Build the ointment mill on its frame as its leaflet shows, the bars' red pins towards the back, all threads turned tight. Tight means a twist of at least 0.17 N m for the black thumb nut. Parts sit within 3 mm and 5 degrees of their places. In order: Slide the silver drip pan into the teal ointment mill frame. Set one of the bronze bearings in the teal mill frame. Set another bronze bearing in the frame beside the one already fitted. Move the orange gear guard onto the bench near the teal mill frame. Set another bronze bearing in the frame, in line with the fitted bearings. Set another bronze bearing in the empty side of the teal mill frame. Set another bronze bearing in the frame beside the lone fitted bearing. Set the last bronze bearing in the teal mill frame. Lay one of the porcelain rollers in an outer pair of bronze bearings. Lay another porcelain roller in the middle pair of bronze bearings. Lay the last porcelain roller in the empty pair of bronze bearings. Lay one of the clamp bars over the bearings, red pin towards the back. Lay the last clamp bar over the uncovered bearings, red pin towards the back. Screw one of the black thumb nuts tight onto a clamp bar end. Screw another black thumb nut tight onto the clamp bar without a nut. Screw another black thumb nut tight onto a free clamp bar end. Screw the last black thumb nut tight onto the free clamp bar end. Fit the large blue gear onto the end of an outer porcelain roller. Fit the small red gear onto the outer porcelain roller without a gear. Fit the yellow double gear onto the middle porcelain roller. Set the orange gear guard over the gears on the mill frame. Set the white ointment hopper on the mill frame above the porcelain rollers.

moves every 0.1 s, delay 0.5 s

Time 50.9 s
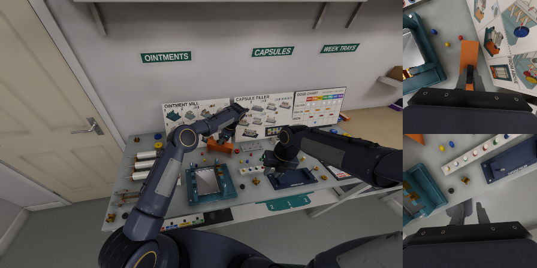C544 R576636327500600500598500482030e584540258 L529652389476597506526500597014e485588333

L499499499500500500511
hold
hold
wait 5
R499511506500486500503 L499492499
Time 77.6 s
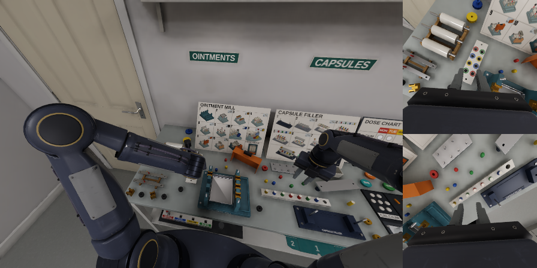C544 R605637321500600500576500435030e586540255 L489645344491583555599500516030e434547300

L453506487490509501500
L453507487489509501500
L448509485488510502500
L441509483487511502500
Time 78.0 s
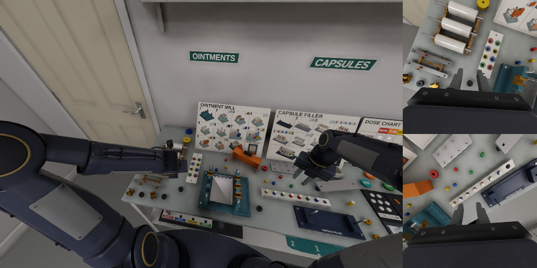C544 R605637321500600500576500435030e586540256 L470647339498591542600500505033e425541279

L439509482486511503500
L439510482487512503500
L450517485489510503500
L464526489492507503500
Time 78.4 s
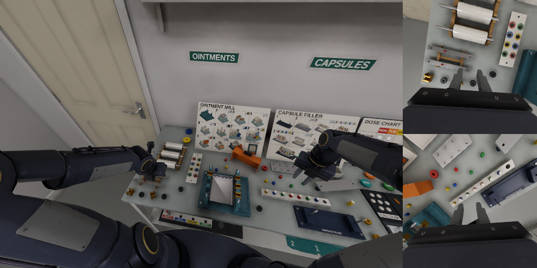C544 R605637321500600500576500435030e586540256 L449650334502596528600500493033e427539266

L480529494495504502500
L494525497
L500516499
hold
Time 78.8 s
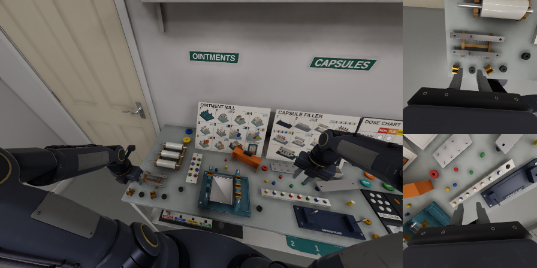C544 R605637321500600500576500435030e586540256 L420656326502600506597500475033e423541270

hold
L501504499500501501500
L502510499e492506506
L502513500
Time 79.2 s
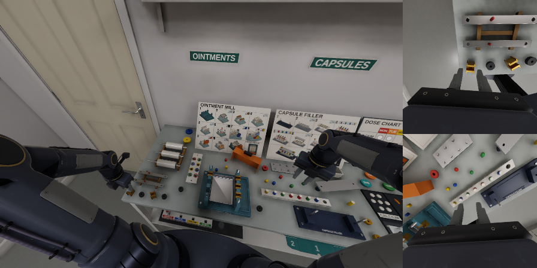C544 R605637321500600500576500435030e586540256 L413666324501600500596499471033e417545277

L500514499
L500511499
L500506499
L500502499
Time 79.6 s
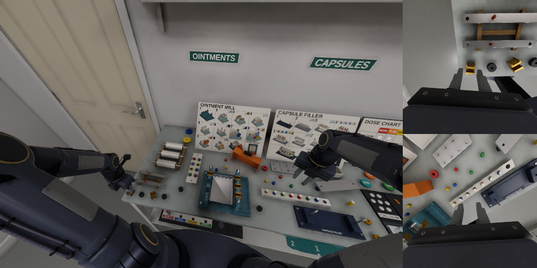C544 R605637321500600500576500435030e586540256 L413669324500600500595500470033e416546279

hold
hold
L500500499500500500467
hold
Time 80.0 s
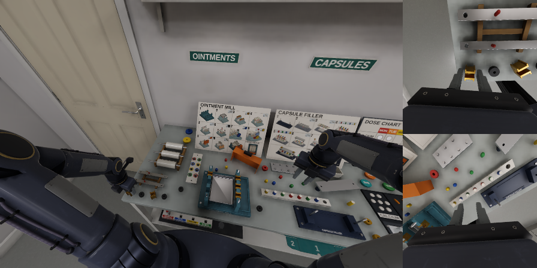C544 R605637321500600500576500435030e586540256 L413674324500600500595500470033e412549283

L500499499
hold
hold
hold
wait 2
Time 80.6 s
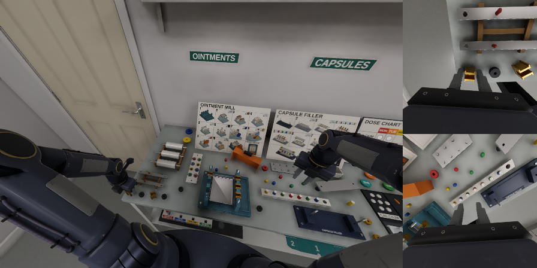C544 R605637321500600500576500435030e586540256 L413675324499600500595500470032e412550283

L500491499
L501480499
L502465499
L505454499
L517456500
L531467500500499500500
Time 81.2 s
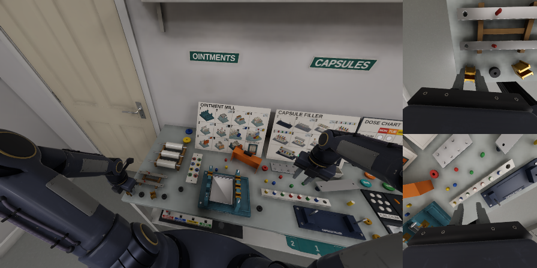C544 R605637321500600500576500435030e586540256 L413675324500600500595500470023e413549282

L545480501500498500500
L555490502500498499500
L560494502500498499500
L560495501500497499500
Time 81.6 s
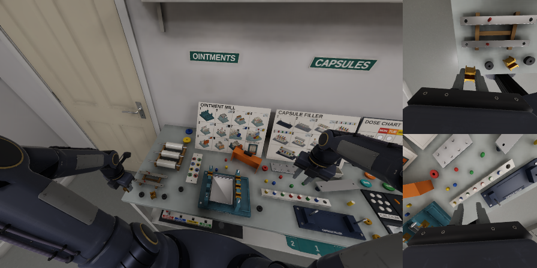C544 R605637321500600500576500435030e586540256 L415659324499600500595501470023e422541271

L561495501
L560495502500498499500
L560495502500497500500
L560495502500497500500e502512542
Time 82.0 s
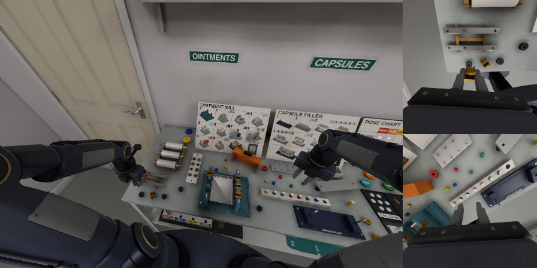C544 R605637321500600500576500435030e586540256 L436651326499600500596501472023e425540269

L562496502500498499500e508514547
L561497502500498499500
L561498502500497499500
L560500501
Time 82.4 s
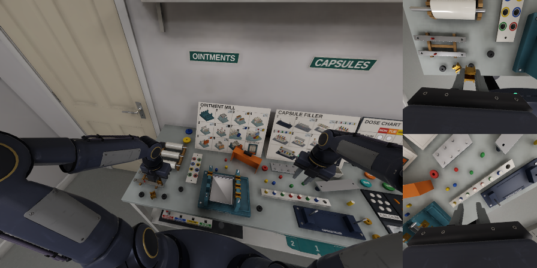C544 R605637321500600500576500435030e586540256 L460649326499600500597501475023e424541277

L551505501501498499500
L541508500
L522506500500499500500
hold
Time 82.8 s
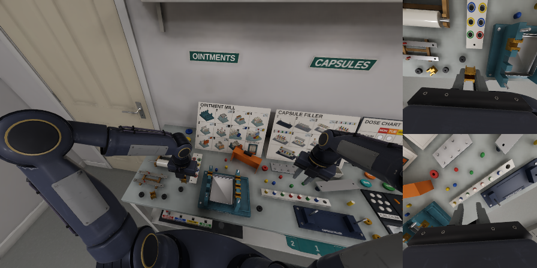C544 R605637321500600500576500435030e586540255 L486648328499600500598501478023e429547296

hold
hold
hold
hold
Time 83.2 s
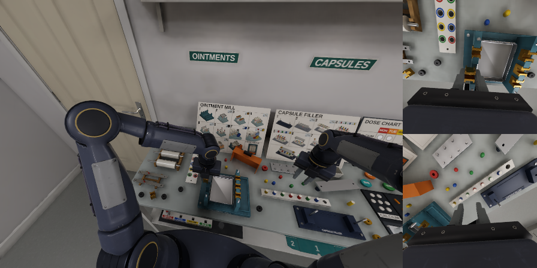C544 R605637321500600500576500435030e586540255 L509650328499600500598501482023e443552311

hold
hold
hold
L498499499
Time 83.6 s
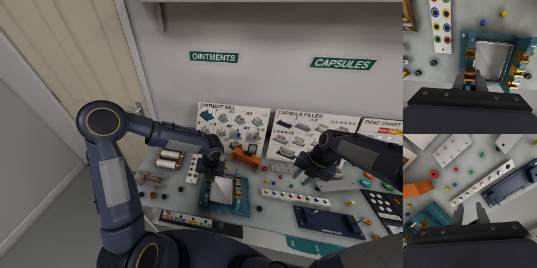C544 R605637321500600500576500435030e586540255 L511650328499600500598501482023e445553313

hold
L499499499
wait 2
L500500500500500499500
L500502500
L499503500
L499504500e499504505
L500504499
L499505499
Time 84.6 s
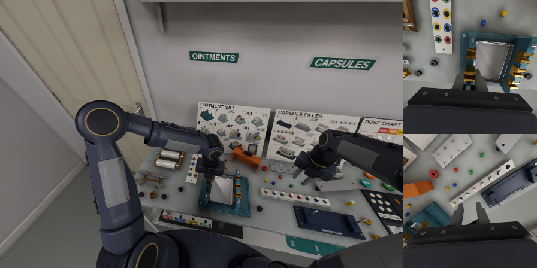C544 R605637321500600500576500435030e586540255 L510650328499600500598501482023e445553312

L499505499
L500505499
L500504499
L499504499
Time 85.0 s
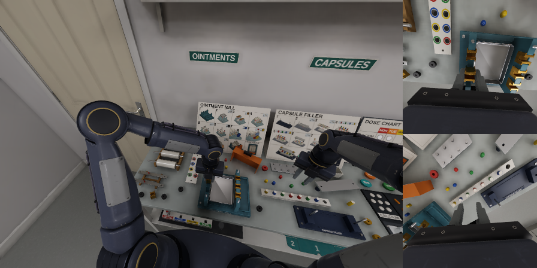C544 R605637321500600500576500435030e586540255 L511652329500600500598500482023e445554314

L499504499
L500505499
L500505499
L500504499
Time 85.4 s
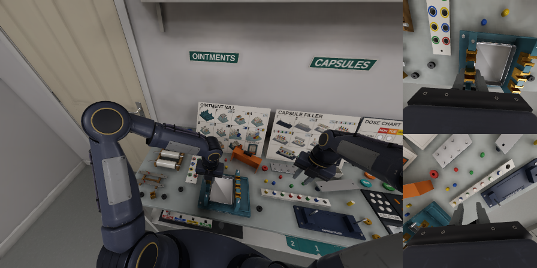C544 R605637321500600500576500435030e586540255 L511654329500600500598500482023e446555315

L500503499
L500503499
L500503499
hold
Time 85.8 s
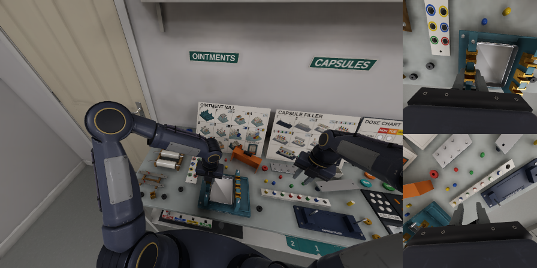C544 R605637321500600500576500435030e586540255 L511656329500600500598500482023e446555316

hold
L499499499
hold
hold
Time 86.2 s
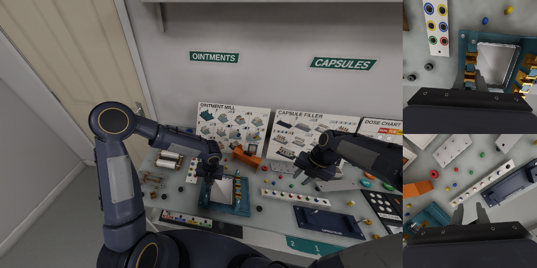C544 R605637321500600500576500435030e586540255 L511658329500600500598500482023e447556317

hold
L500499499500500500510
L500500499500500500507
hold
hold
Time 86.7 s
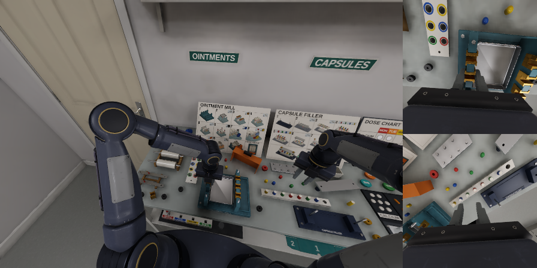C544 R605637321500600500576500435030e586540255 L511659329500600500598500482023e447556317

hold
L499499499
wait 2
L499491499
L495482499501499500503
L480480497501495500500
L463484494500491500500
L449492493500488500500
